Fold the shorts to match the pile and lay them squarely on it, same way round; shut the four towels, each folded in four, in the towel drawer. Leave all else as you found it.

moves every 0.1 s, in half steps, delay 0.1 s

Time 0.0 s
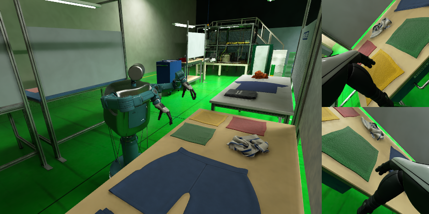C520 R502641546500600500575500434096t515488623i521606624m504606625e443590501 L557621625500600500425500566096t515512623i521394624m504394625e532614701

hold
E491497
E470489
E438478
E405465
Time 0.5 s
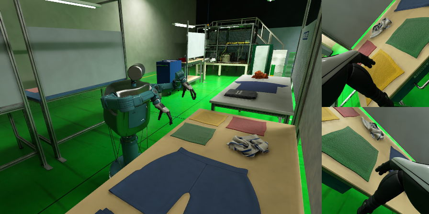C520 R502641546500600500575500434096t515488623i521606624m504606625e443590501 L557621625500600500425500566096t515512623i521394624m504394625e532614701

E377455
E360449
E353447
E359449
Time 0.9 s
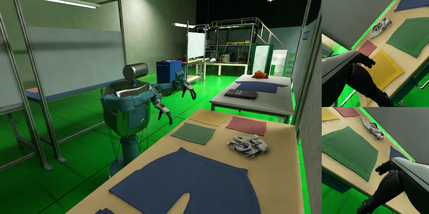C520 R502641546500600500575500434096t515488623i521606624m504606625e443590501 L557621625500600500425500566096t515512623i521394624m504394625e532614701

E377455
E405465
E440478
hold
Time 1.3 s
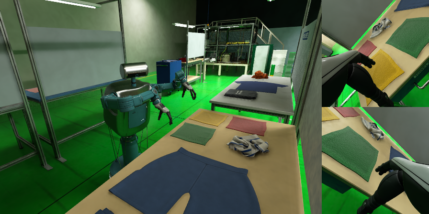C520 R502641546500600500575500434096t515488623i521606624m504606625e443590501 L557621625500600500425500566096t515512623i521394624m504394625e532614701

hold
hold
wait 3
E501500
E511498
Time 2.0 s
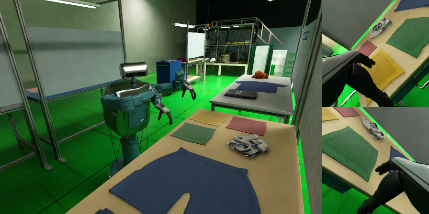C520 R502641546500600500575500434096t515488623i521606624m504606625e443590501 L557621625500600500425500566096t515512623i521394624m504394625e532614701

E534494
E564488
E596482
E623477
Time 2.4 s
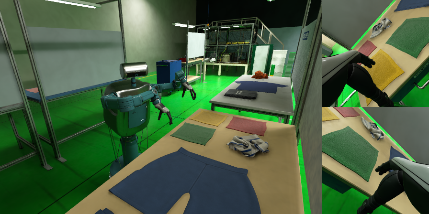C520 R502641546500600500575500434096t515488623i521606624m504606625e443590501 L557621625500600500425500566096t515512623i521394624m504394625e532614701

E643473
E654471
E655471
E646473
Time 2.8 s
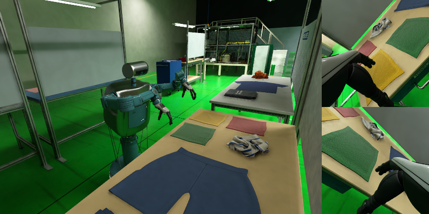C520 R502641546500600500575500434096t515488623i521606624m504606625e443590501 L557621625500600500425500566096t515512623i521394624m504394625e532614701

E627477
E600481
E566488
hold
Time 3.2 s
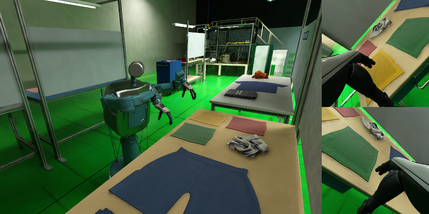C520 R502641546500600500575500434096t515488623i521606624m504606625e443590501 L557621625500600500425500566096t515512623i521394624m504394625e532614701

hold
hold
hold
hold
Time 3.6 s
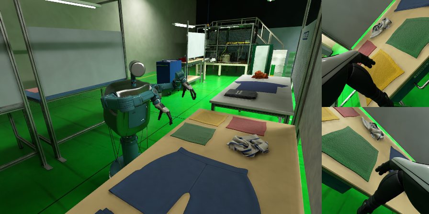C520 R502641546500600500575500434096t515488623i521606624m504606625e443590501 L557621625500600500425500566096t515512623i521394624m504394625e532614701

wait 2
R488496489
R474492478
R463490467
R456488461
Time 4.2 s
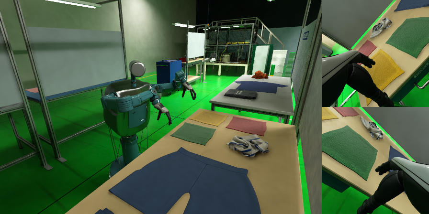C520 R500640544500600500575500433096t515488623i521606624m504606625e440590499 L557621625500600500425500566096t515512623i521394624m504394625e532614701

R449486455
R444484450
R439482445
R435480442
